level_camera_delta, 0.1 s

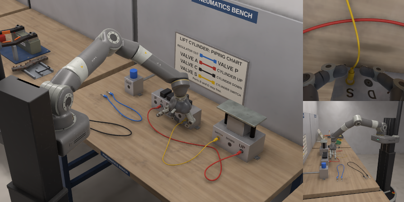R 152 1353 1878, 6 98 16, -78 -5 62, 23, tips 0 -25 158, 30 125 157, 0 22 160, -30 125 157. Base. Camera 1401, 0 54 84, 100 0 0

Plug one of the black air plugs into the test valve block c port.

R500497499500500500499t500501500i500500500m500500500r500500500 B500500500
